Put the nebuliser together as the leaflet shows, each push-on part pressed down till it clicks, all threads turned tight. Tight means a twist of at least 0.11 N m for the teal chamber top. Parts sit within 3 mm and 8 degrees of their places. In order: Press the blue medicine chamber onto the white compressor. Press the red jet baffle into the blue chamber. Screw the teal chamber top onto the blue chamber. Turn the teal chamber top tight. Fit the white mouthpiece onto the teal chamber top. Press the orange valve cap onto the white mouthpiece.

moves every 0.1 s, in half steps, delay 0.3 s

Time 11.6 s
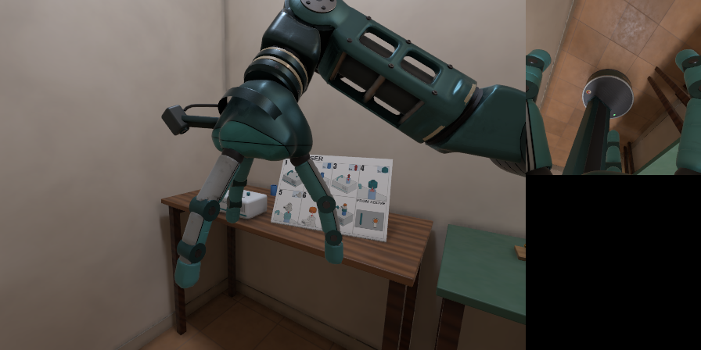C512 R496535311493600499563505578148t500416653i573542653m427542653e568506307

hold
R506504506502498504500t500506500i495497500m505497500
R516512515502494511500t500512500i490494500m510494500
R534528532507486522500t500511500i490494500m510494500
R552542549513480530500t500508500i491495500m509495500
R566550560518476534500t500506500i491495500m509495500
R571554566524472533500t500505500i491495500m509495500
R573554567527472528500t500506500i491495500m509495500
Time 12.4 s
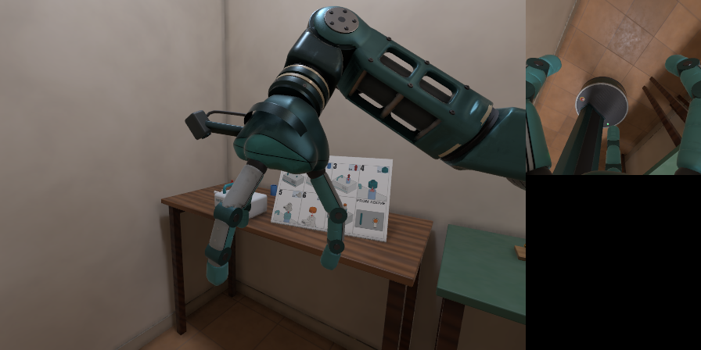C512 R502540317479598504554509583125t500429653i561535653m439535653e579515308

R572554569531474523500t500507500i491495500m509495500
R572550569535474516500t500508500i490494500m510494500
R572548569538476511500t500508500i490494500m510494500
R574546570540476505500t500508500i490494500m510494500
R572544572539476499500t500508500i490494500m510494500
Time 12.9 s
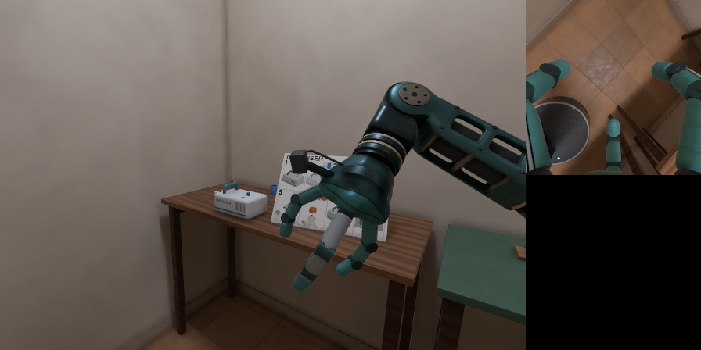C512 R521553335453586519531496595096t500440653i547527653m453527653e603527306

R572540572539478492500t500508500i495497500m505497500
R575538571539478488500t500510500i495497500m505497500
R575536571541478481500t500512500
R575532571539478478500t500504499i492496498m508496498
R577528572536478471500t500515496i479488492m521488492
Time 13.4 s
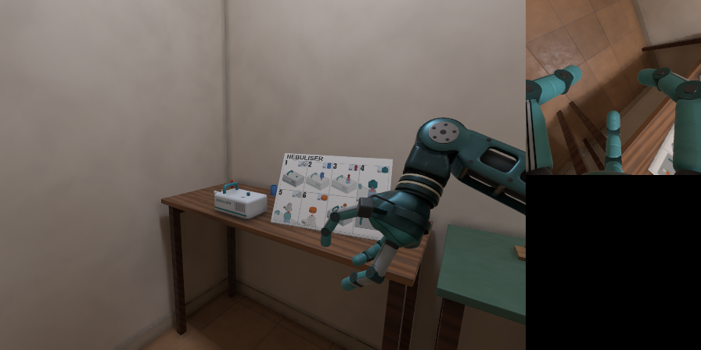C512 R540564355449577537510463592069t500453653i535520653m465520653e614531303

R577526572535478468500t500503499i497499499m503499499
R574522573533476464500t500501501i507504502m493504502
R574520570528476461500
R560512558522480467500
R543508540515488477500
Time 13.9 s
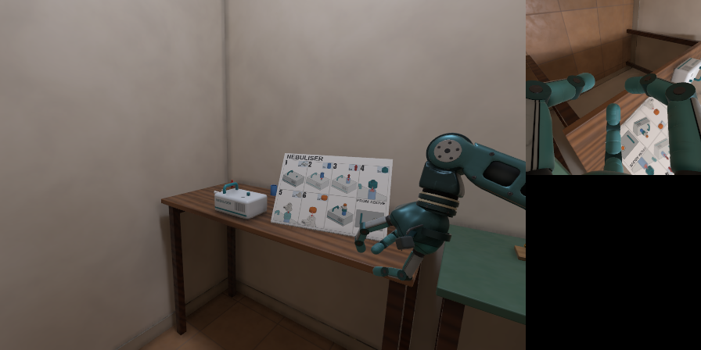C512 R561572374458575551479437575048t500464652i526515651m474515651e617531303

R523502523509494487500
hold
hold
R497500501501500498500
hold
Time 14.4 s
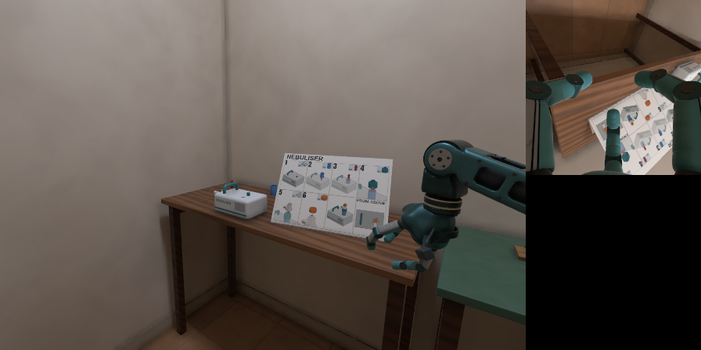C512 R571574383465576556459434564058t500463653i532519652m468519652e617530306

hold
B500500504
B500500514
B500500528
R498500499 B500500542
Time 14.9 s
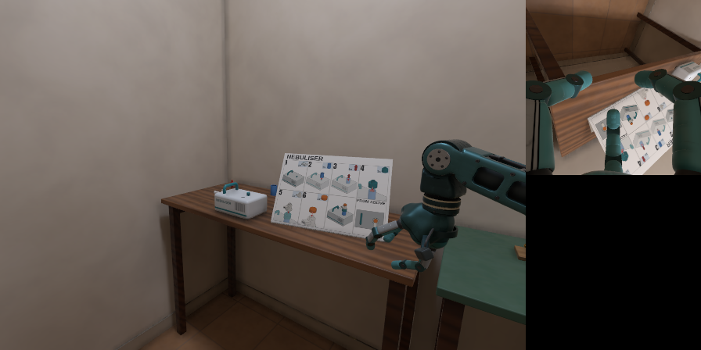C512 R571574383466576556459435563058t500463653i532519652m468519652e617530306

R497500498 B500500555
B500500565
B500500571
B500500575
B500500577
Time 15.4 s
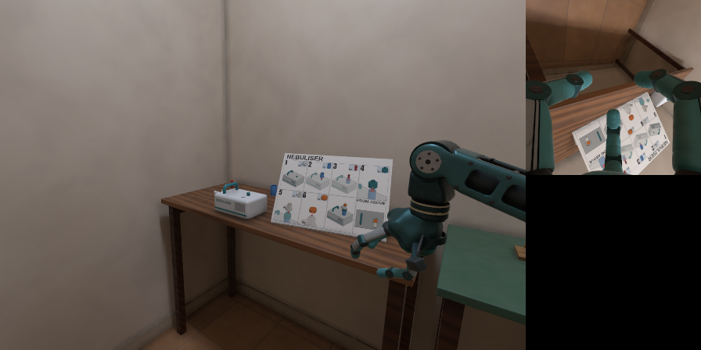C512 R551574368456576549448435554058t500463653i532519652m468519652e611530302

B500500576
B500500572
B500500566
B500500556
B500500544
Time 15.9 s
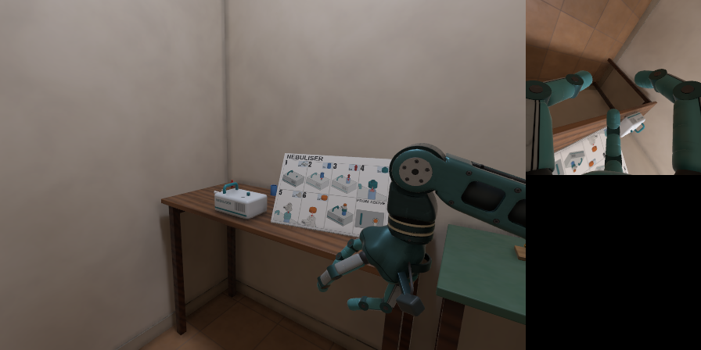C512 R530574343445576536436435540058t500463653i532519652m468519652e604530294

B500500531
R501500502 B500500517
B502500506
R502500504 B508500501
B516500502
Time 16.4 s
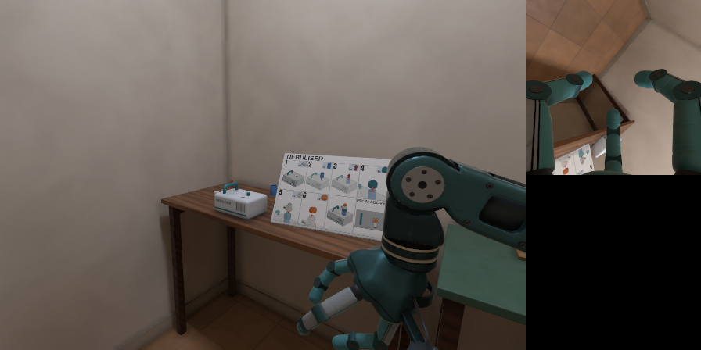C512 R520574327441576528431435530058t500463653i532519652m468519652e601530288

B525500504
B534500506
B543500508
B549500509
B555501511
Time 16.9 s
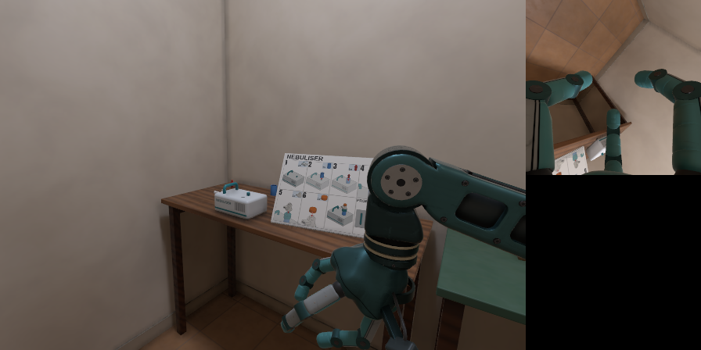C512 R511574330440575527431434529058t500463653i532519652m468519652e592530292

B561501512
B566501512
B569501511
B571501513
B573501513
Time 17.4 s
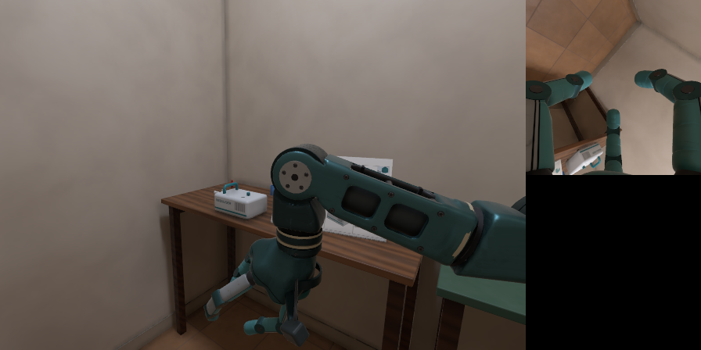C512 R481574336439575525429434526058t500463653i532519652m468519652e564530302

B573501513
B572501512
B569501512
B566501512
B562501511
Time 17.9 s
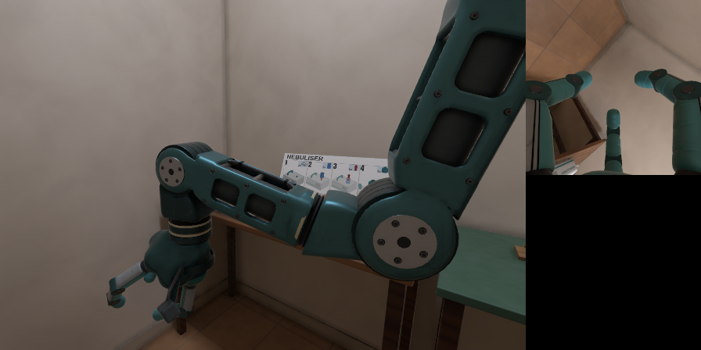C512 R443574343438576522428435523058t500463653i532519652m468519652e527530313

B557500510
B550500508
B543500508
B535500508
B527500506
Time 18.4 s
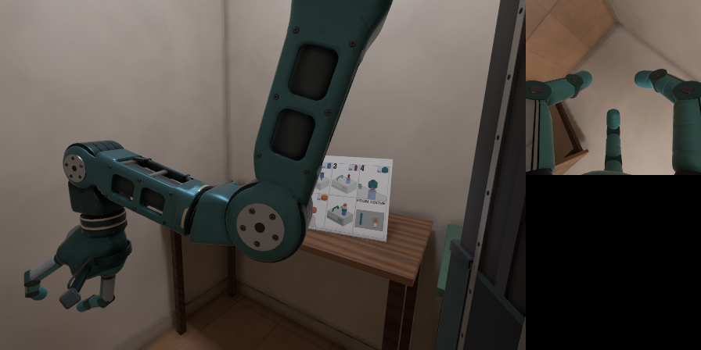C512 R409574348438576519427435520058t500463653i532519652m468519652e497530321

B519500504
B510500502
B504500499
B505500494
B510500488
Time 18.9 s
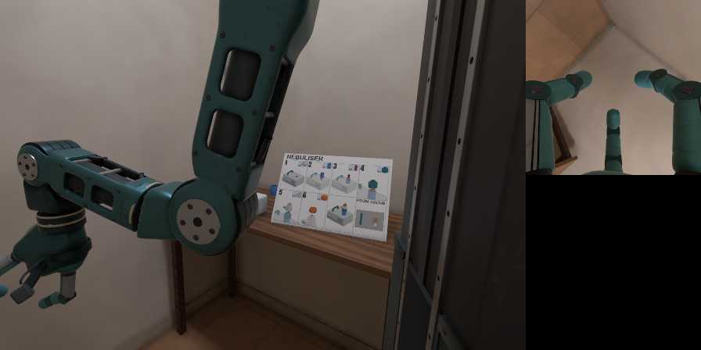C512 R398574349437576518427435519058t500463653i532519652m468519652e484530323

B517500483
B522500477
B528499471
B533499465
R501500502 B538499462
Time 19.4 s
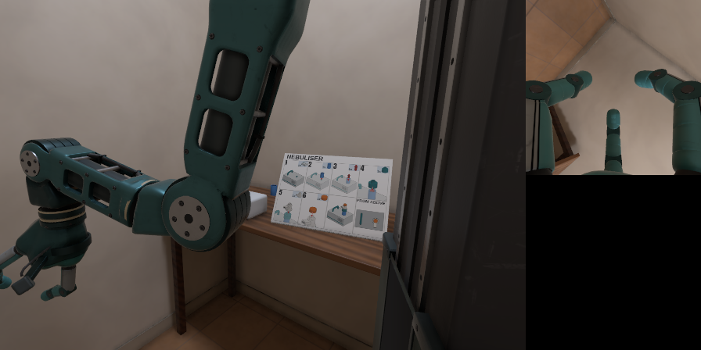C512 R394574356438575521428434522058t500463653i532519652m468519652e478530327

B543498457
B548498451
B552498448
R497502504 B556497445
B560497439
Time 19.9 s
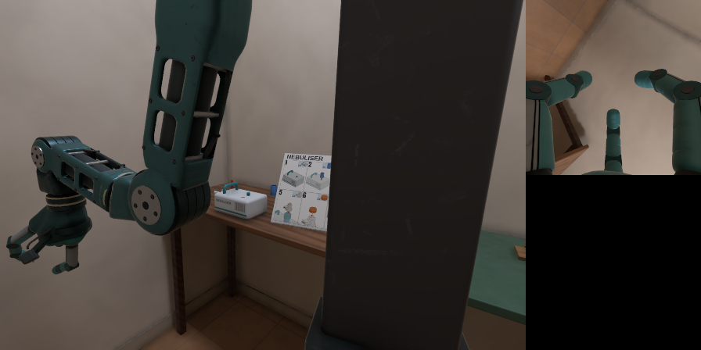C512 R383574382442575530432434533058t500463653i532519652m468519652e461530340

B563496437
B566496434
B569495431
B571495429
B574495427
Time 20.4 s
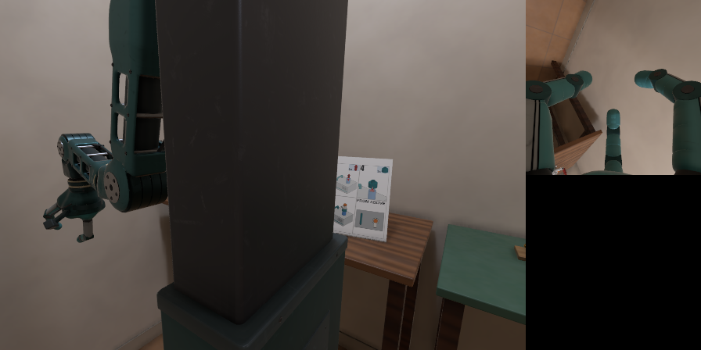C512 R372574424450575542441434547058t500463653i532519652m468519652e440530365

B576495426
B576494424
B576494423
B577494424
B576494426
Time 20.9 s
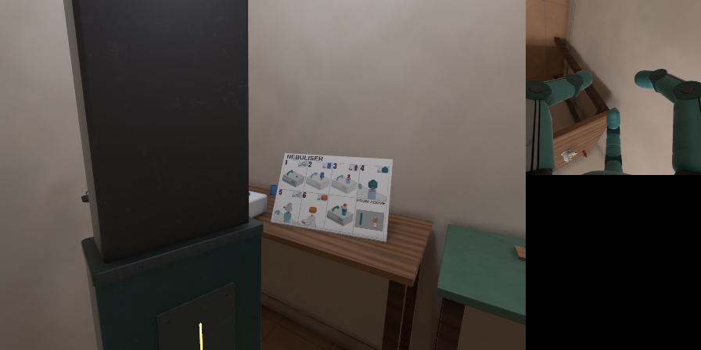C512 R372574476463576554456435561058t500463653i532519652m468519652e421530401

B576494425
B575494426
B574495428
B572495430
B570495430
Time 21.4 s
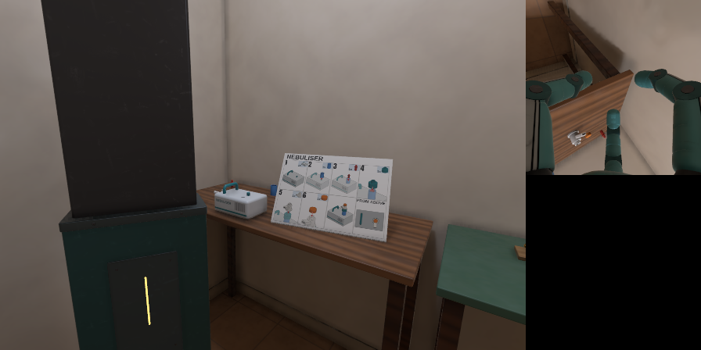C512 R387574527480576562475435571058t500463653i532519652m468519652e414530442

B566495433
B564495437
B561496441
B557496445
B553497449
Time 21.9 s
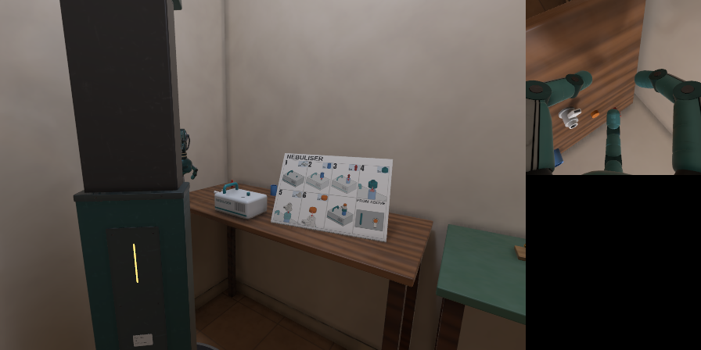C512 R412574569496576565493435575058t500463653i532519652m468519652e416530479

B549497453
B544497458
B539498463
B534498471
B529499475
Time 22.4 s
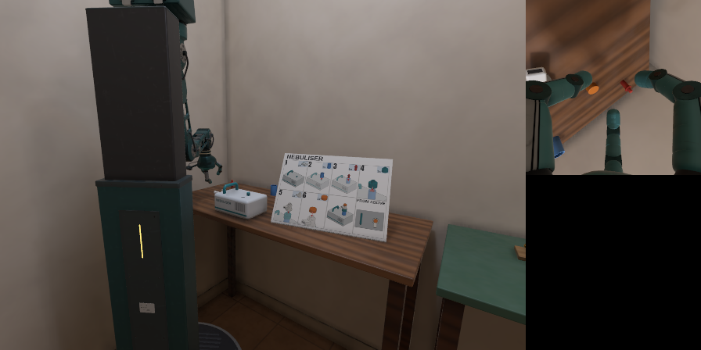C512 R439574595509576565508435575058t500463653i532519652m468519652e425530507

R498498498 B524499480
B518499486
R498498498 B512499491
B506499495
hold
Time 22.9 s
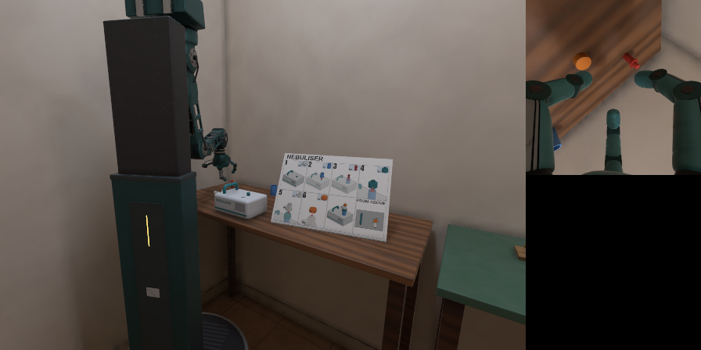C512 R454574607516576563516435574058t500463653i532519652m468519652e432530520

hold
hold
hold
hold
hold
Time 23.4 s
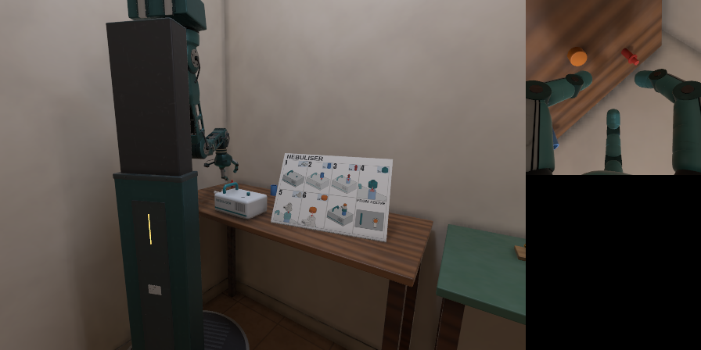C512 R454574608516575564516434574058t500463653i532519652m468519652e432530522

hold
hold
R514502497493496495500 B500500500
R534504495485490487500
R561508491476478476500
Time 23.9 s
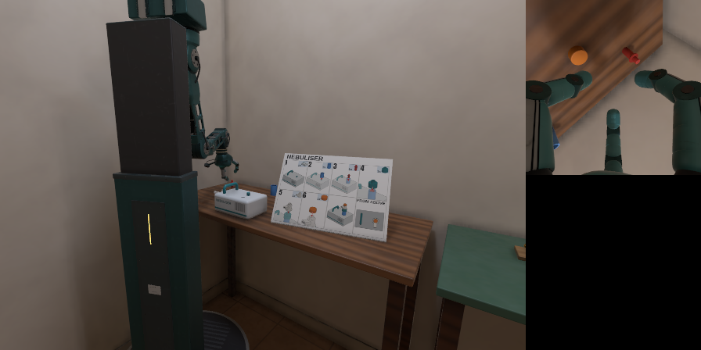C512 R455574608516576563516435574058t500463653i532519652m468519652e432530522

R585508486469468470500
R602508480466462464500
R608506477467458462500
R607506475471454461500
R607504475474452463500
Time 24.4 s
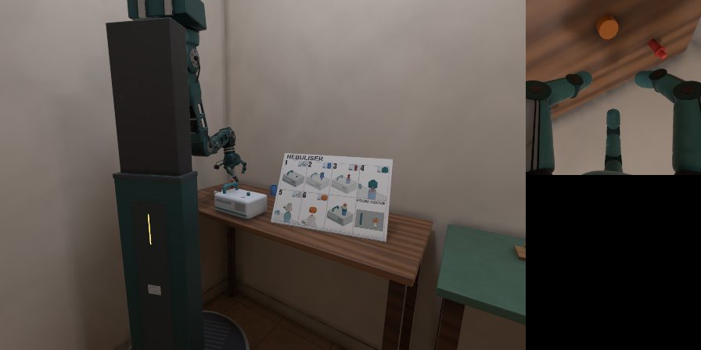C512 R472576605521584550486452586058t500463653i532519652m468519652e437528529

R607502473474452463500
R607502473475452460500
R605502473477452462500
R595502475478454464500
R571502480484466473500
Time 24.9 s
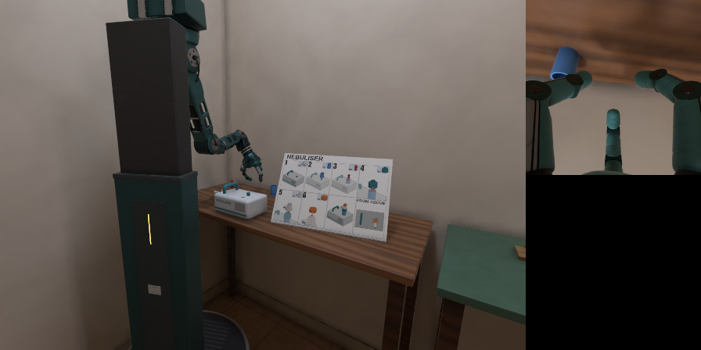C512 R501577598530587540439485578058t500463653i532519652m468519652e442526530

R546502488490478482500
R522502495496488489500
R506500499
hold
R500500500
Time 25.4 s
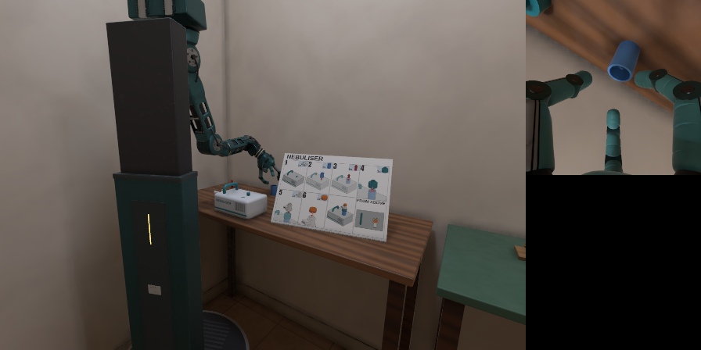C512 R518577593537585537419509558058t500463653i532519652m468519652e445527527

hold
R502502500501500506500
R502504502502498510500
R503508503502496520500
R505516505502494528500
R508524507503494532500
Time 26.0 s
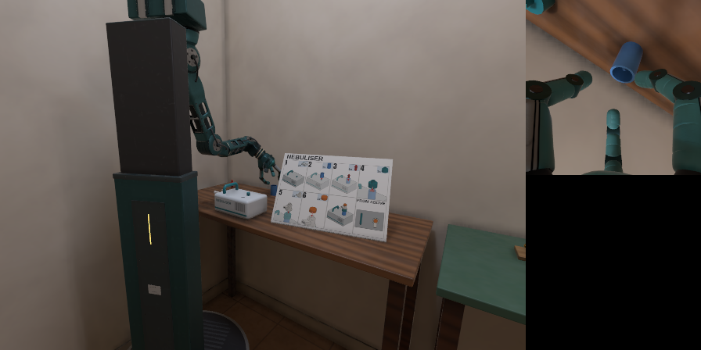C512 R518578593535586538419507558058t500463653i532519652m468519652e446527527

R508532507503492532500
R505540505502494528500
R503544505502496520500
R500538502500498510500
R500526500501498504500
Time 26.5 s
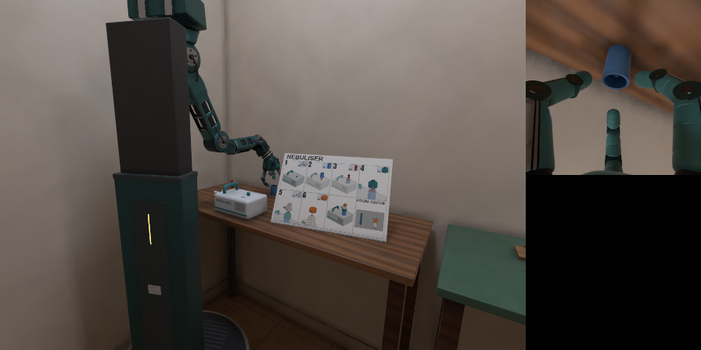C512 R518584595510590541417485553058t500463653i532519652m468519652e455522532

R500514498
hold
hold
hold
Rt500503500i498499500m502499500
